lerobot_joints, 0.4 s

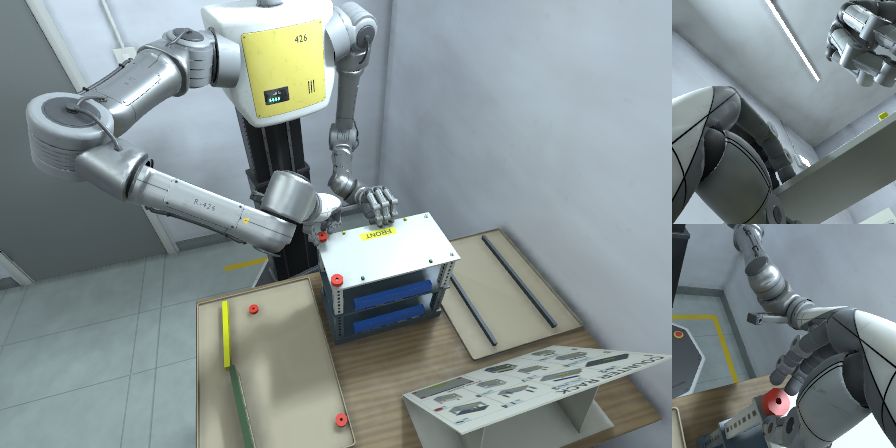R joints 82 59 -100 100 -46 51 93, 491 -115 278, 0 0 -100, -47 88 0, 29, tips 15 28 134, 26 74 136, 7 73 135, -11 46 62. L joints -12 1 -36 113 29 24 -41, 536 31 271, 97 -24 -10, -9 3 -100, 25, tips 11 -2 133, 22 -42 120, 5 -43 116, -11 -43 114. Torso joints 933. Base. Camera 1000 -355 871, -62 34 -71, 50 87 -2
{"right_j1.pos": 82.3, "right_j2.pos": 59.0, "right_j3.pos": -100.2, "right_j4.pos": 100.1, "right_j5.pos": -45.7, "right_j6.pos": 50.8, "right_j7.pos": 93.2, "right_grip.pos": 28, "right_thumb_x.pos": 14.9, "right_thumb_y.pos": 28.1, "right_thumb_z.pos": 133.8, "right_index_x.pos": 26.4, "right_index_y.pos": 73.6, "right_index_z.pos": 135.8, "right_middle_x.pos": 6.9, "right_middle_y.pos": 72.9, "right_middle_z.pos": 134.9, "right_ring_x.pos": -10.8, "right_ring_y.pos": 46.3, "right_ring_z.pos": 61.5, "left_j1.pos": -12.4, "left_j2.pos": 1.1, "left_j3.pos": -35.5, "left_j4.pos": 112.8, "left_j5.pos": 29.2, "left_j6.pos": 24.4, "left_j7.pos": -41.2, "left_grip.pos": 24, "left_thumb_x.pos": 10.7, "left_thumb_y.pos": -1.9, "left_thumb_z.pos": 133.5, "left_index_x.pos": 21.7, "left_index_y.pos": -42.2, "left_index_z.pos": 119.9, "left_middle_x.pos": 5.4, "left_middle_y.pos": -43.4, "left_middle_z.pos": 116.2, "left_ring_x.pos": -11.2, "left_ring_y.pos": -43.5, "left_ring_z.pos": 113.7, "t1.pos": 933.0, "forward.pos": 0.0, "left.pos": 0.0, "turn_left.pos": 0.0}

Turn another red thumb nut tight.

{"right_j1.pos": 86.1, "right_j2.pos": 46.1, "right_j3.pos": -100.0, "right_j4.pos": 87.8, "right_j5.pos": -48.8, "right_j6.pos": 80.5, "right_j7.pos": 57.7, "right_grip.pos": 32, "right_thumb_x.pos": 14.4, "right_thumb_y.pos": 26.2, "right_thumb_z.pos": 133.8, "right_index_x.pos": 25.4, "right_index_y.pos": 75.6, "right_index_z.pos": 135.8, "right_middle_x.pos": 6.8, "right_middle_y.pos": 76.1, "right_middle_z.pos": 134.6, "right_ring_x.pos": -10.8, "right_ring_y.pos": 43.3, "right_ring_z.pos": 70.2, "left_j1.pos": -12.5, "left_j2.pos": 1.0, "left_j3.pos": -35.5, "left_j4.pos": 113.0, "left_j5.pos": 29.1, "left_j6.pos": 24.3, "left_j7.pos": -41.3, "left_grip.pos": 23, "left_thumb_x.pos": 10.4, "left_thumb_y.pos": -1.0, "left_thumb_z.pos": 133.9, "left_index_x.pos": 21.5, "left_index_y.pos": -41.6, "left_index_z.pos": 119.9, "left_middle_x.pos": 5.4, "left_middle_y.pos": -43.3, "left_middle_z.pos": 116.1, "left_ring_x.pos": -11.2, "left_ring_y.pos": -42.0, "left_ring_z.pos": 113.9, "t1.pos": 931.4, "forward.pos": 0.0, "left.pos": 0.0, "turn_left.pos": 0.0}
